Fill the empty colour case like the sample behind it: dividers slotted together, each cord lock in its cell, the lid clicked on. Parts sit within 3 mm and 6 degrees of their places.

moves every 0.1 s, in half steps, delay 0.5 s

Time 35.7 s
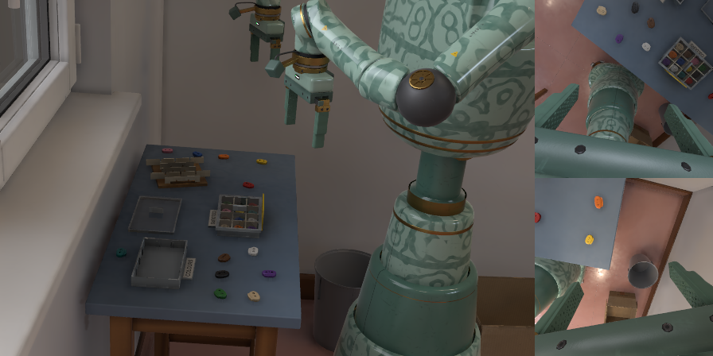C525 R511659760501600500459500591110e536536763 L528644610500600500458500591110e572601553

hold
B502503500
B508511499
R501498497 L501500497 B515521498
B521529497
B524534496
B523533496
B520528497
B513518498
B506507499
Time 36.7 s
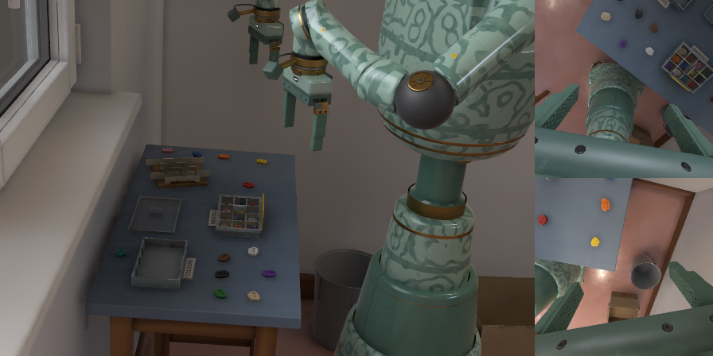C525 R510659751501600500460501592110e535536754 L526644601500600499459501591110e569601544

hold
hold
hold
hold
hold
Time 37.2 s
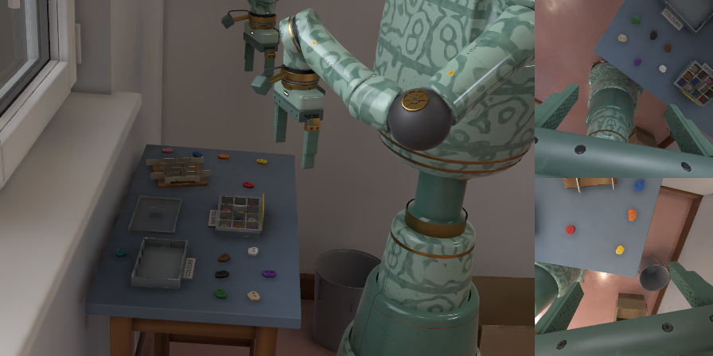C525 R508659736501600500461500592110e533536741 L523644586500600500460500592110e565601530

hold
hold
hold
hold
hold
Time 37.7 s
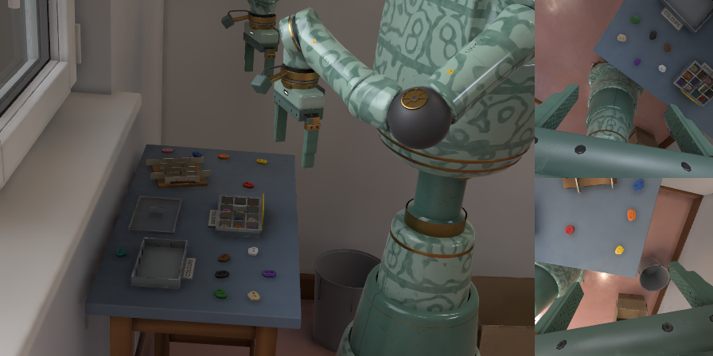C525 R508659737501600500461500592110e533536741 L523644587500600500460500591110e565601530

L502506492499500498500
L500520471499500496500e508494480
L501540440501502490500e519486459
L500556405502502489500e529480443
L498566377503500491500e540476430
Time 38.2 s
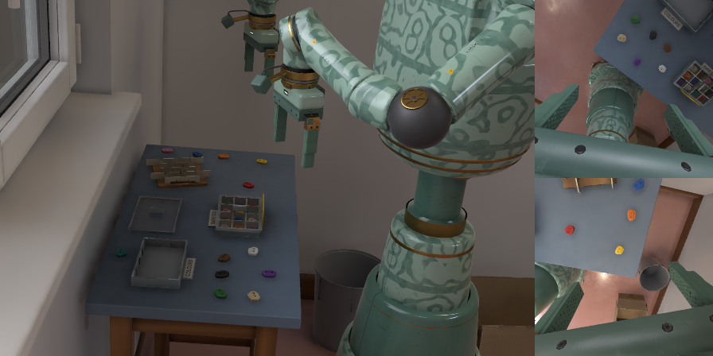C525 R508659737501600500461500592110e533536741 L523644587500600500460500591110e565601530

L498570351504498492500e550468424
L502564336504498499500e556464425
L504556323502498506500e563462428
L508544330499500510500e560468442
L511528349498500511500e553468453
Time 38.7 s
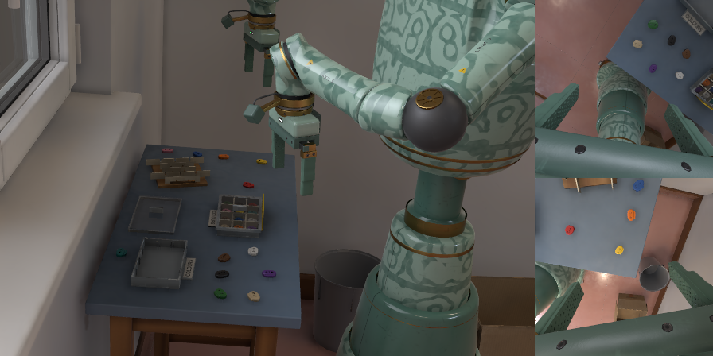C525 R508659737501600500461500592110e533536741 L523654572507600500461503592110e569599522

L513518384495502511500e542474465
L510508431496502508500e526484481
L506502472
hold
hold
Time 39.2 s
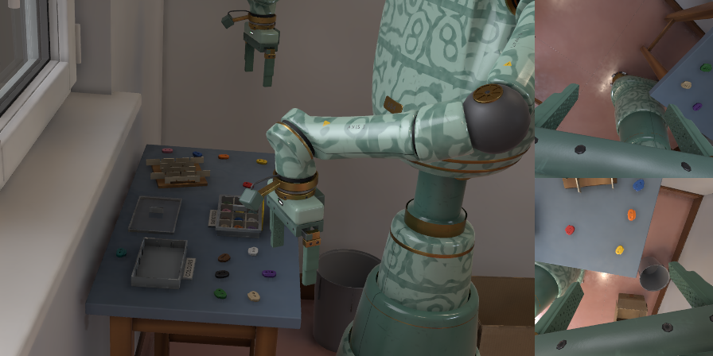C525 R508659737501600500461500592110e533536741 L524669527504600502459500591110e584590504

hold
hold
hold
R500502500
R502508499499504498500
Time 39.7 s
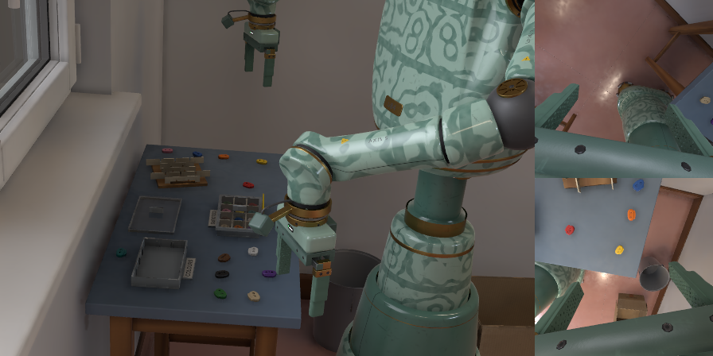C525 R508659737501600500461500592110e533536741 L526671514500600500460500592110e590586499

R505516497497510499500e515526516
R506528494494514499500e523538523
R505540485493516497500e520550523
R504550473492518496500e516566521
R500562460491520494500e514582517
R493568442490518492500e512594511
R486570421492514491500
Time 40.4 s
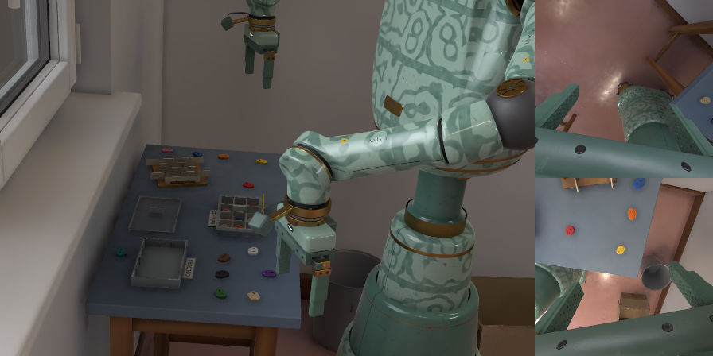C525 R508661737502600499464501593110e534539742 L525671514500600500460500592110e590587499

R471568402493510493500
R462562391496506493500e468600466
R449550378497500495500e453592450
R437532374502496499500e442574437
R429518374506494501500e437562426
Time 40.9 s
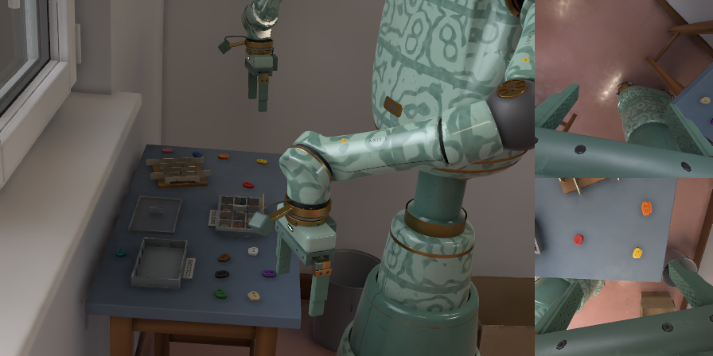C525 R509676728506599491480510597110e538558747 L526671514500600500460500592110e590587499

R424502380509492506500e437544422 L500500500
R424490392511490510500e440528422
R429482406509492511500e446514428
R436476420509492511500e453504435
R448474439508494512500e463498448
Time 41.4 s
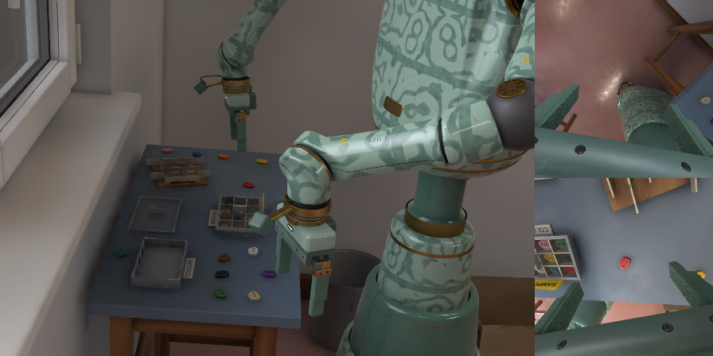C525 R497691698512598487484515598110e529584736 L526671514500600500460500592110e590587499

R463478458507496510500e474496464
R480486477504498507500e487496480
hold
hold
R501500502
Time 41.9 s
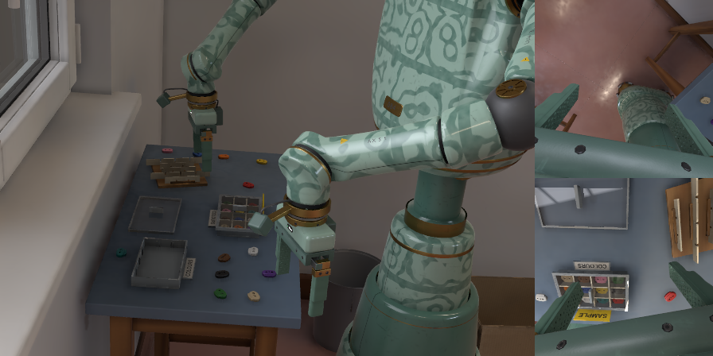C525 R478689670505600497476505597110e513591716 L525671514500600500460500592110e590587499

hold
hold
hold
Re499502503 Le501502497
L500498500
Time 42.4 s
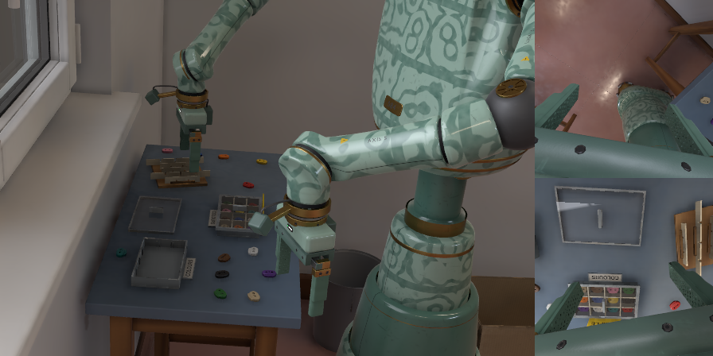C525 R472686664500600500474500596110e510590711 L525671514500600500460500592110e590587499

Re497506507 Le503506493
Re498508508 L500496500e504508492
R502498499e499510510 Le504510492
Re498510511 Le502510492
Re498512511 Le503514491
Re498514511 Le503514491
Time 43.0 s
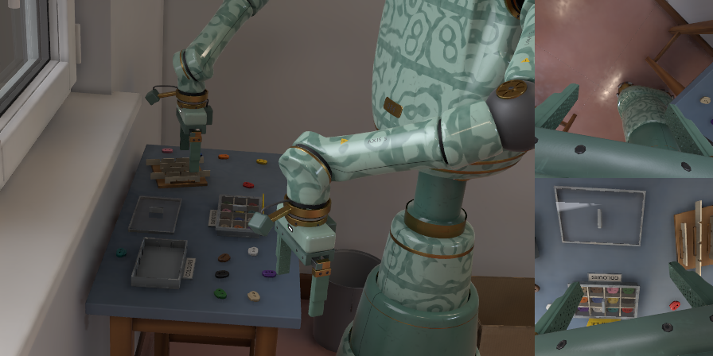C525 R472685664500600500474500596110e509590711 L525671514500600500460500592110e590587499

Re499514513 Le503514491
Re497516514 Le502518489
Re497518514 Le504518488
Re498520516 Le504520488
Re497520514 Le504520488
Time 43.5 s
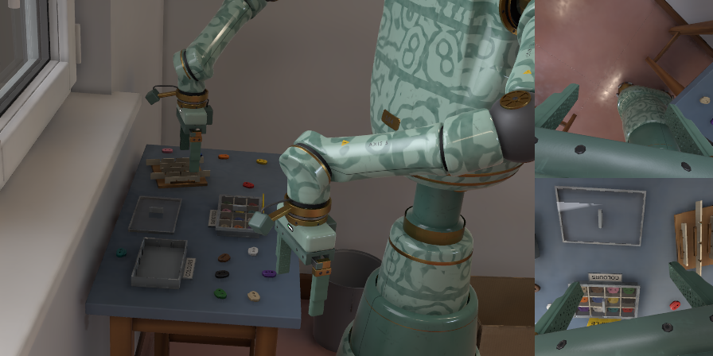C525 R472685664500600500474500596110e509593714 L525670514500600500460500592110e591590496

Re497522514 L502498499e502522489
Re499522513 Le502522489
Re499522513 Le501522490
R502498499e499522513 Le501522490
Re498522511 Le501522490
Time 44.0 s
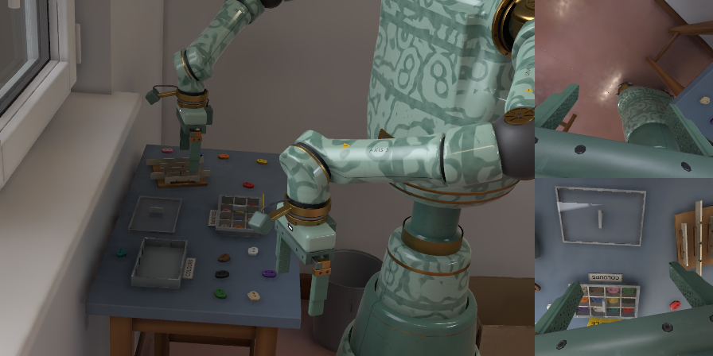C525 R472685664500600500474500596110e508598718 L525670514500600500460500592110e592595493

Re498522511 Le501522490
R501500502e498524511 Le499522491
Re498524511 Le499522491
Re498526511 Le499522491
Re498526508 Le499522491
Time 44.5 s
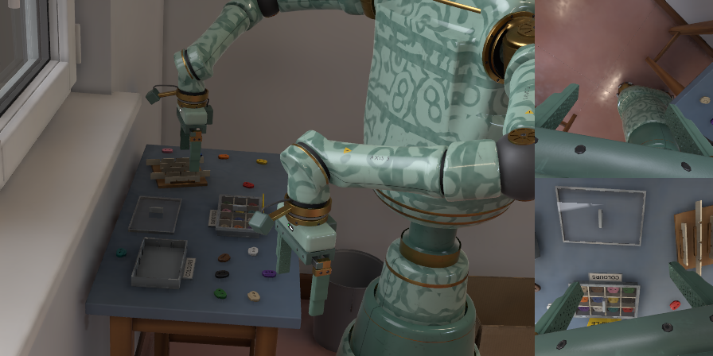C525 R472685664500600500473500596110e508604721 L525670514500600500460500592110e592601490

Re498524508 Le497522492
Re497524507 Le497522492
Re497524507 Le497520492
Re497524507 Le497520492
Re497524507 Le496522493
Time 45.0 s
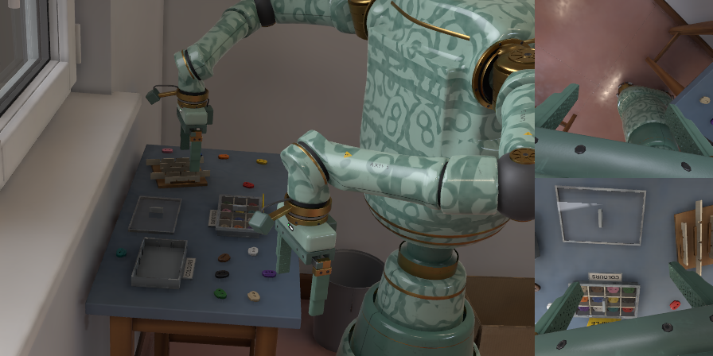C525 R472685664500600500473500596110e507610724 L526670514500600500460500592110e592607488

R503500501e497524507 L500500500e496522493
Re496526505 Le496522493
Re496528505 L502502499e495522492
R500500500e496530505 Le495522492
R500502500e495526503 Le494520494
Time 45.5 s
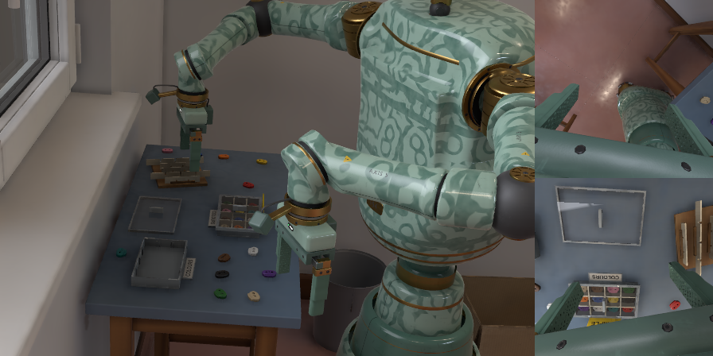C525 R472685664500600500473500596110e507617726 L526670514500600500460500592110e592612486

Re497518502 Le495514496
Re498514501 Le496510498
Re497512499 Le496510498
L500502500
Re498508501 Le496508498
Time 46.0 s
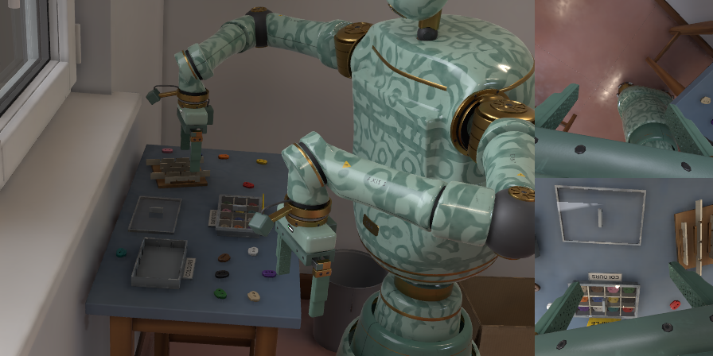C525 R472685664500600500473500596110e506624728 L525671514500600500460500592110e591618483

hold
hold
R500500500
hold
hold
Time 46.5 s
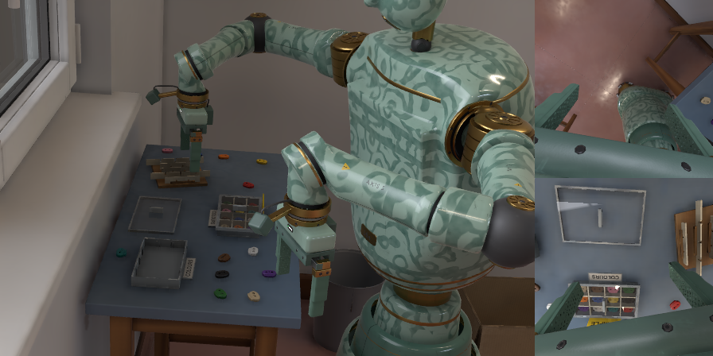C525 R472685664500600500473500596110e506627728 L525670514500600500460500592110e590621482

hold
R499500510500500500460
R495502522500500500460
R488504544500500500460
R483508561500500500460
R478514584500500500460
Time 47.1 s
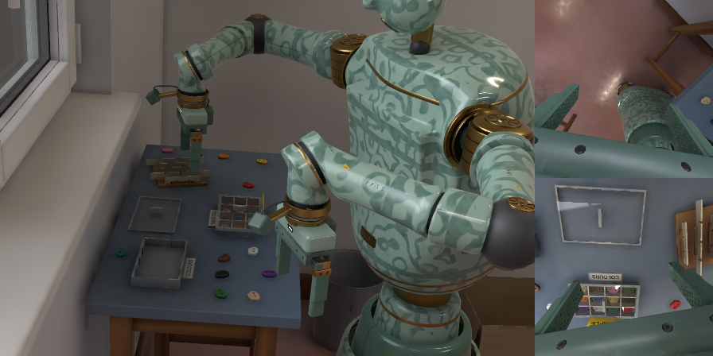C525 R472686664500600500473500596110e505628728 L525670514500600500460500592110e590622482

R475524597500500500481
R473536601
R476546595
R481554570
R488556544
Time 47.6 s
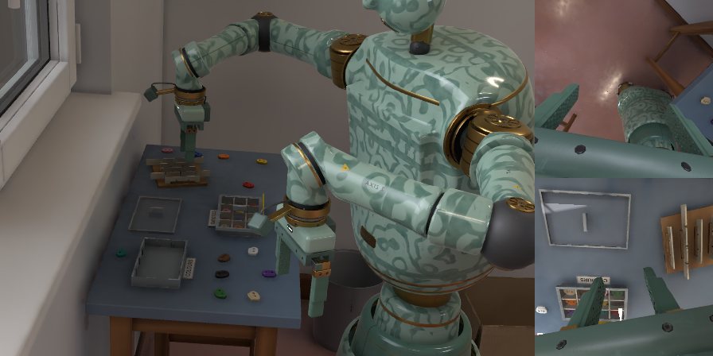C525 R469687672500600500473500596036e510627732 L525671514500600500460500592110e590622482

R496544519
R500528507
R501512502
hold
R502500499
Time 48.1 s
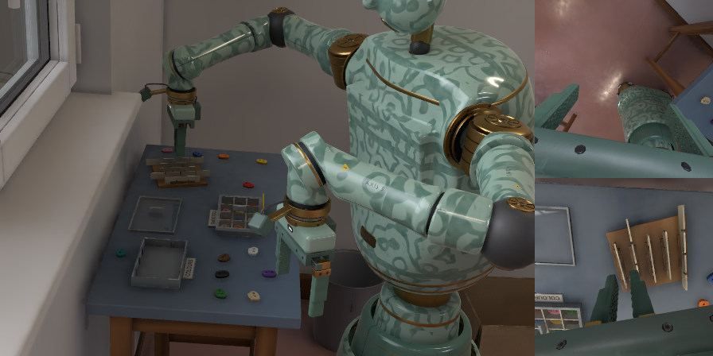C525 R463697696500600500473501596017e520626739 L525670514500600500460500592110e590622482

hold
R503502501
R508510504
R513520508
R509526506
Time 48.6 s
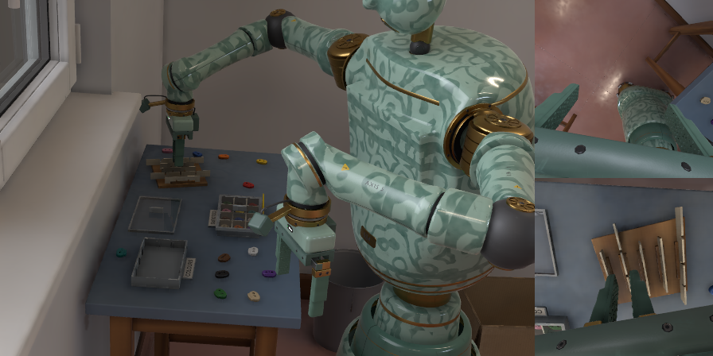C525 R462704699500600500473500596017e519627738 L525671514500600500460500592110e590622482

R504526502500498500500
R500522500
R500516500500500500500
R500508500
R500504500500500500484
hold
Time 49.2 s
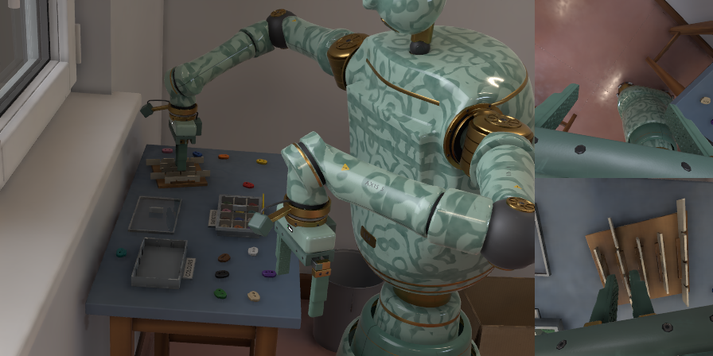C525 R464708700500600500474500596017e520627739 L525671514500600500460500592110e590622482

hold
hold
R502498499
R503488501
R502476499500498500500
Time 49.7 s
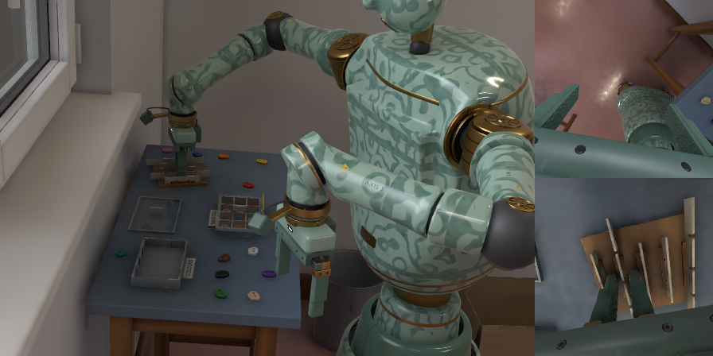C525 R464712700500600500473500596008e519628738 L525671514500600500460500592110e590622482

R501462483499490503500
R501452461501478504500
R504458430501468504500
R505466401499462506500
R504476385500460507500
R505482380502460506500e440520456
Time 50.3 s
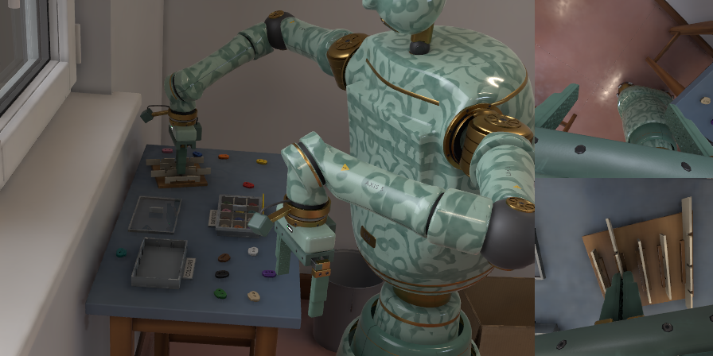C525 R464710700500600500472500596002e519627738 L525671514500600500460500592110e590622482

R505488380502460506500e432516444
R505492380502462506500
R505494380502462506500
R506496379502462506500
R506498379503462508500
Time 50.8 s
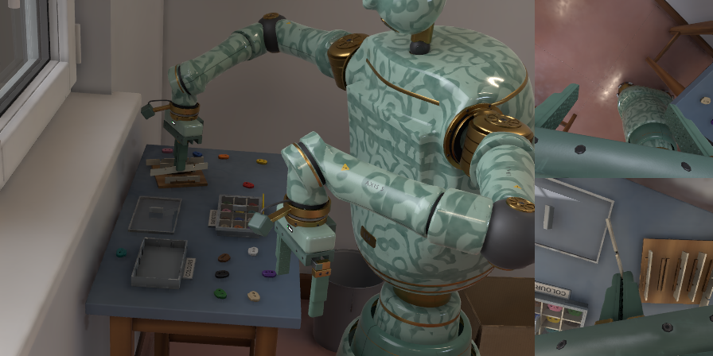C525 R465700680495600499446498584002e513629734 L525671514500600500460500592110e590622482

R506500379503462508500
R505504380503462508500
R506508381503462508500
R505512384504462507500
R504516390505462508500
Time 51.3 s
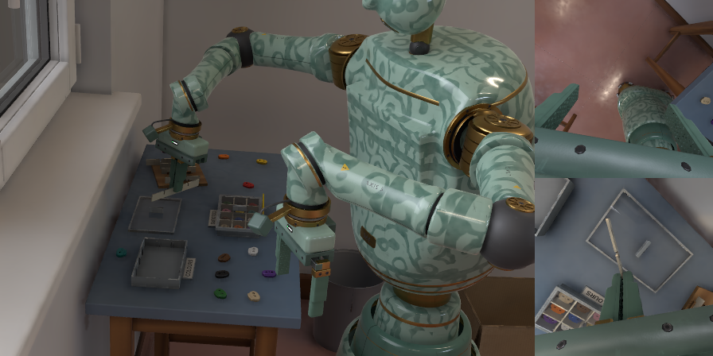C525 R466698647490599499420493559002e495635716 L525671514500600500460500592110e590622482

R503520407505464508500
R505524427504468507500
R503524460501478504500
R502522484499488503500
R499514498
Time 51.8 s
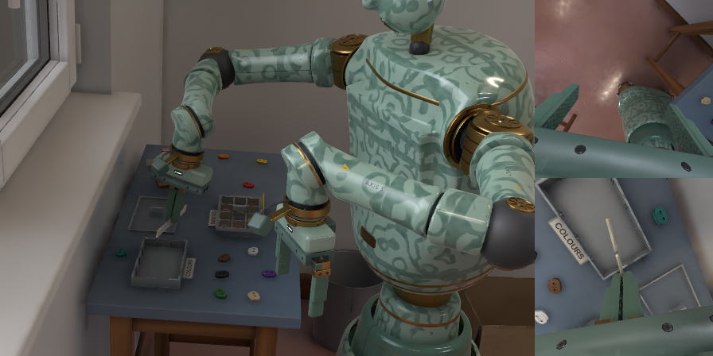C525 R468700611483599498404484523002e482641682 L525671514500600500460500592110e590622482

hold
R501500502500500500500
hold
hold
R499502503
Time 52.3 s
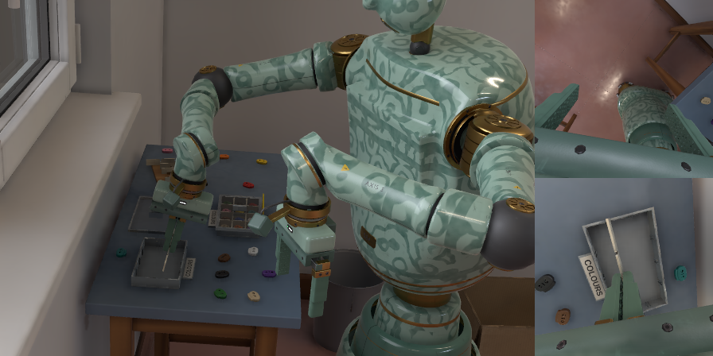C525 R468706598480598497402480502002e482645672 L525671514500600500460500592110e590622482

R499506506
R499510506
R499510503
R501506504501500502500
R502502506
R501504504504500499500
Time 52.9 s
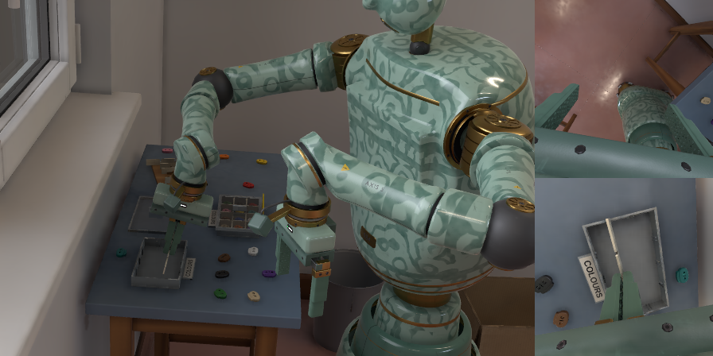C525 R468707598480598497402480501002e482646672 L525671514500600500460500592110e590622482

R501508502507500500500
R502508499504502499500
R502504499
R503502501500502500500
R504502499500502500500
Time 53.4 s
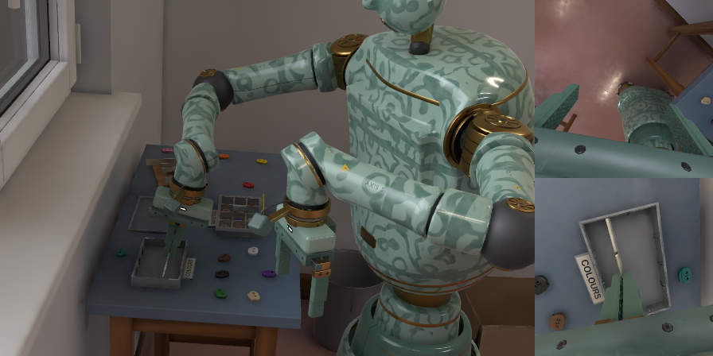C525 R468709599479598497402479501002e483646673 L525671514500600500460500592110e590622482

R506502498
R504502499502498496500
R503502501502496492500
R500498500501494490500
R497498502500496488500
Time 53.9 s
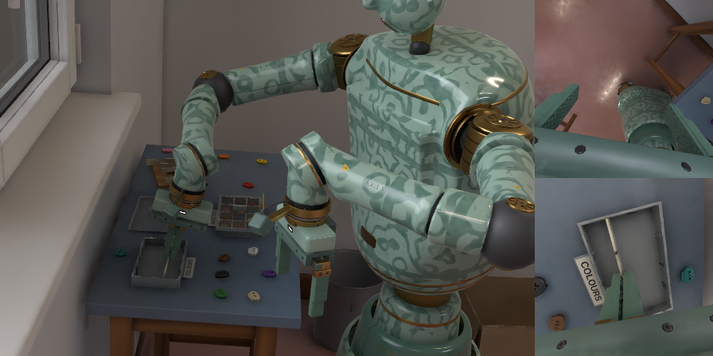C525 R468710599479598500402479502002e483647671 L525671514500600500460500592110e590622482

R496500501500500488500
R496500501498504487500
R497502499498506487500
R498506501500502486500
R501508502500498488500
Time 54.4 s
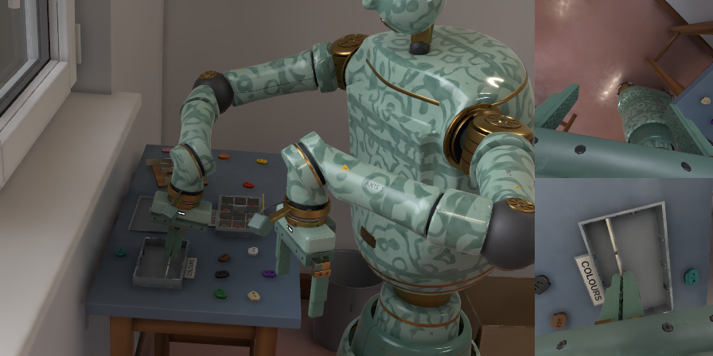C525 R469710599485599500401485499002e483647671 L525671514500600500460500592110e590622482

R501508502500498493500
R500508500
R502506499
hold
hold
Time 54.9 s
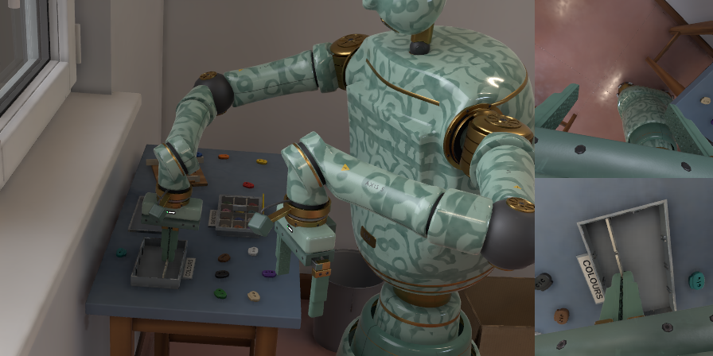C525 R468711599497600500400497501002e483647670 L525671514500600500460500592110e590622482

R501500502500500500512
hold
hold
hold
R500492500
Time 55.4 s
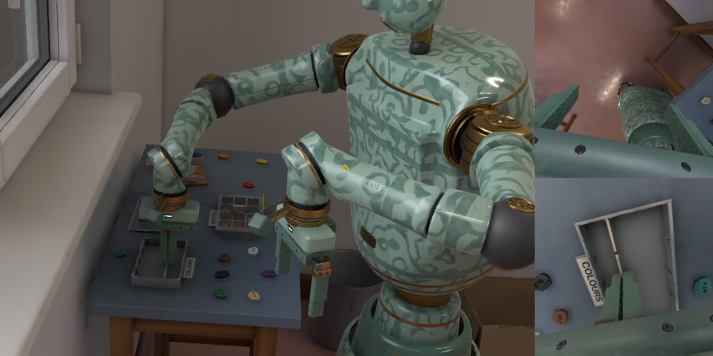C525 R468713599500600500400500501002e483648669 L525671514500600500460500592110e590622482

R500482500
R500472514499490503500
R499468539499472506503
R496470570498458508500
R493476598499452510500
R492482615501450509500
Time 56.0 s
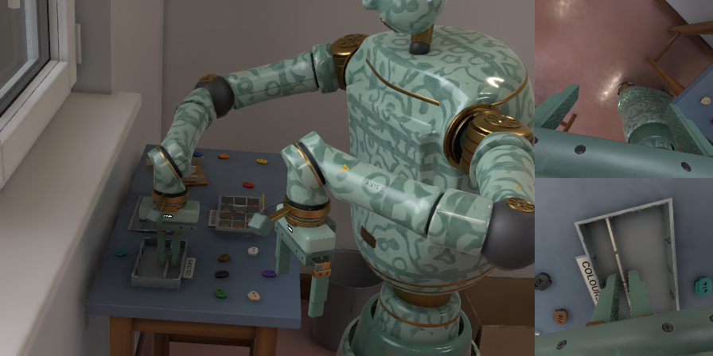C525 R468712599500600500400500501014e483647669 L525671514500600500460500592110e590622482

R491486621504450509500
R492490623504450509500
R493494624504450509500
R491494625504452509500
R490494624505454511500
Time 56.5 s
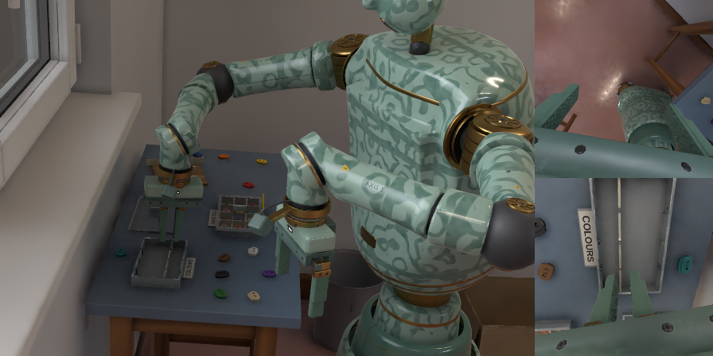C525 R467705616494600498405493469017e485644691 L525671514500600501460499592110e590622482

R490496624507454510500
R490498624507452510500
R492500623508452512500
R493500624508452512500
R491500625510452512500
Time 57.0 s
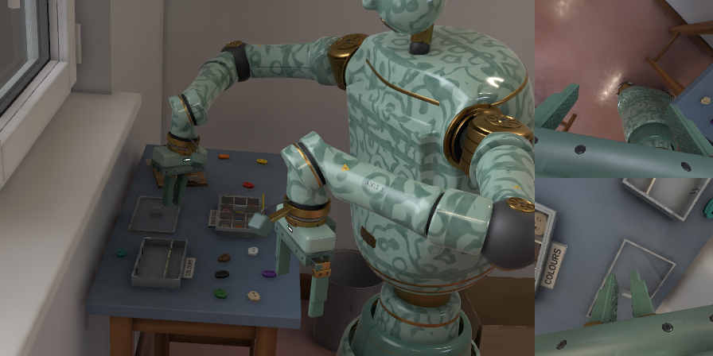C525 R464703646487599496427487433017e496641716 L525671514500600501460499592110e590622482

R491500625510452512500
R490504624510452512500
R492506620512450514500
R494508607513452513500e543478515
R494510590513456513500e530488509
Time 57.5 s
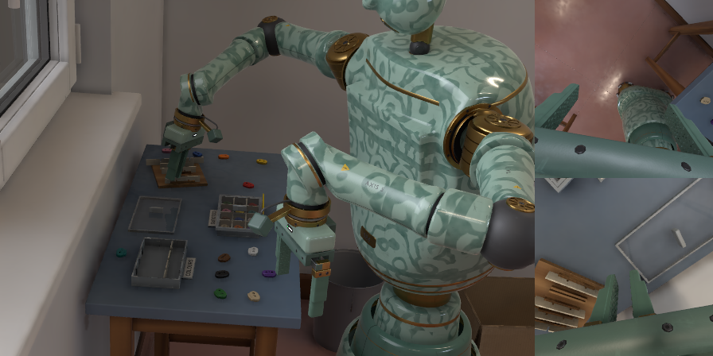C525 R462703679479598494463486408017e517629737 L525671514500600501460499592110e590622482

R494514564509464511500
R499516532507478507500
R499512510505488504500
hold
hold
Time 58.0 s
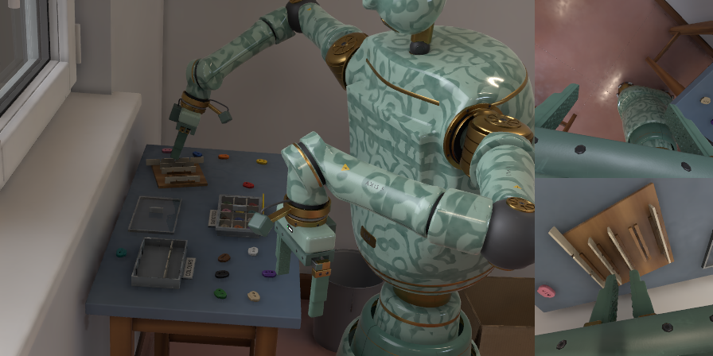C525 R459704711471595492508494401017e533618744 L525671514500600500460500592110e590622482

hold
hold
R502508499
R504518499
R504520499
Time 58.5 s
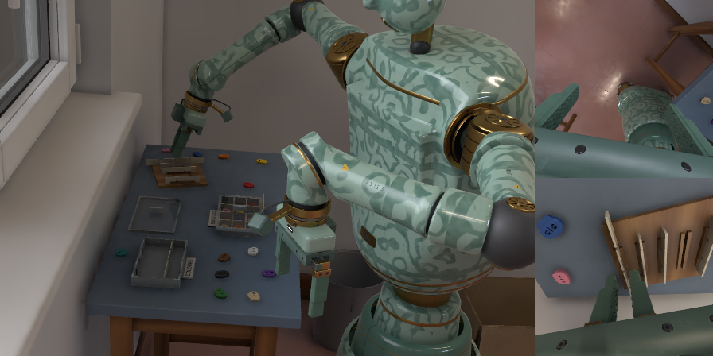C525 R459707720467594491527500404017e535617745 L525671514500600500460500592110e590622482

R503516501
R500510500
R500504500500500500484
hold
hold
hold
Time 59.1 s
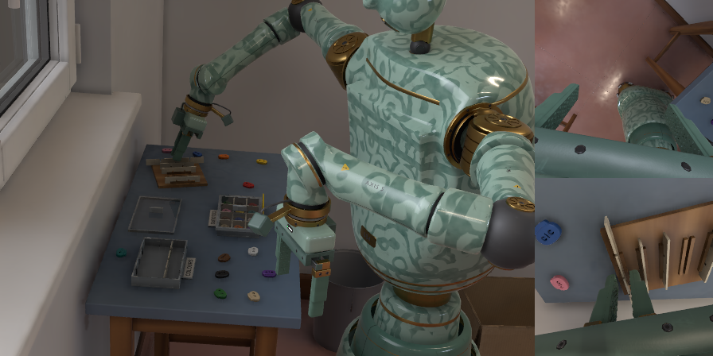C525 R459710720467594491527500404017e534618745 L525671514500600500460500592110e590622482

R500496500
R500486500
R501474497500504500500
R501462480499516498500
R502456456495530496500
R502460422494544494500
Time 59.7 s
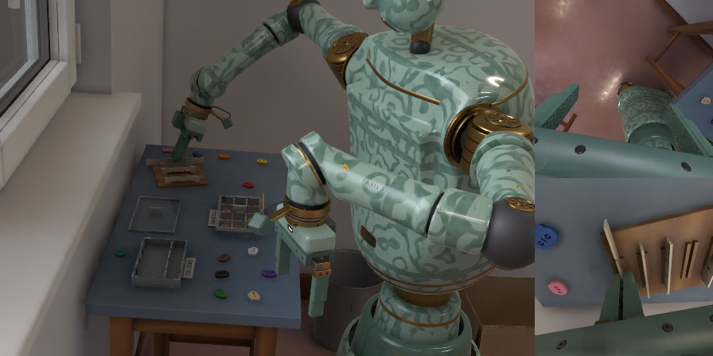C525 R459712720467594491527500404002e533618744 L525671514500600500460500592110e590622482

R503470395493550493500
R503480381494552494500
R501484377495552496500
R501488375495552496500
R501490375496552498500
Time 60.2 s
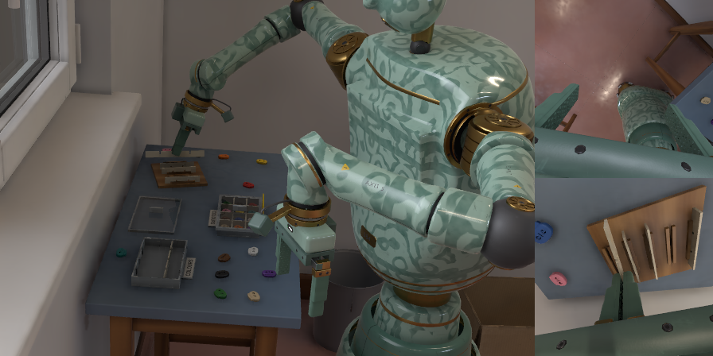C525 R459704715467594493515498401002e534616745 L525671514500600500460500592110e590622482

R503494376497552499500e406560426
R503496376496550501500e406552408
R501496375497550502500e409540397
R503500374497550502500
R503500374498550504500
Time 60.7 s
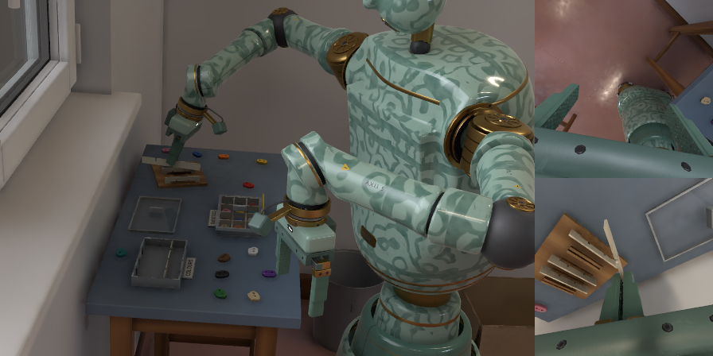C525 R460699684471596503469494405002e518628738 L525671514500600500460500592110e590622482

R503502374498550504500
R503504376497550507500
R504508375497552507500
R504512378498552508500
R503516381498552508500
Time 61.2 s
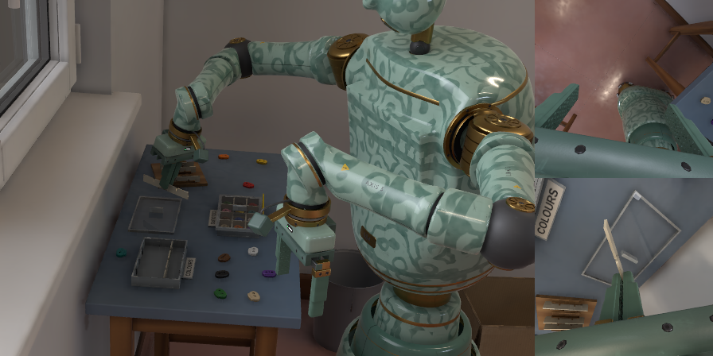C525 R460698650475596514430491429002e494641712 L525671514500600500460500592110e590622482

R504520400498548511500
R503522424498540511500
R502524456498528508500
R502522482498516504500
R502514496498508501500
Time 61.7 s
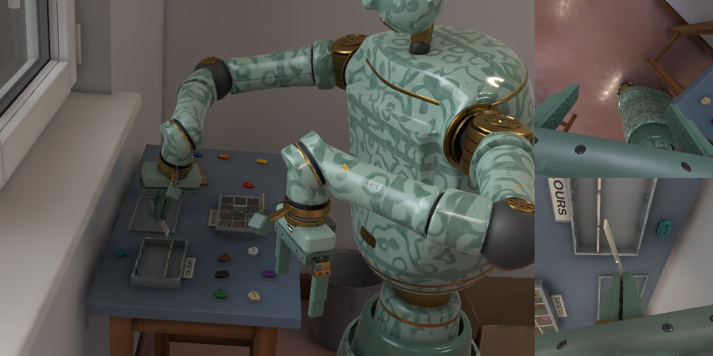C525 R461700614479594526404486474002e481641667 L525671514500600500460500592110e590622482

R500506500
hold
hold
hold
R501502502
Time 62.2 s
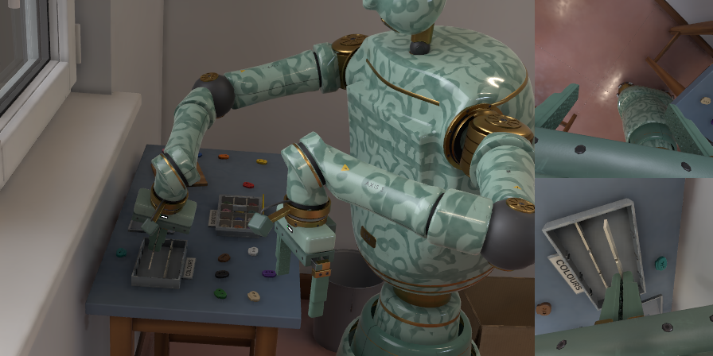C525 R461706599480593531402479500002e484643653 L525671514500600500460500592110e590622482

R500508500
R498510501500498500500
R499508503
R501504504500500500500
R501504504502502499500
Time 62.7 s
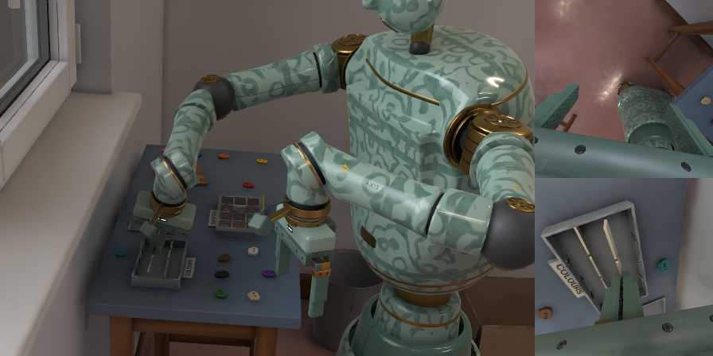C525 R461706599481593531402479501002e484643652 L525671514500600500460500592110e590622482

R501506502506502498500
R500506500
R502506499503500501500
R503504501
R504504499498502501500
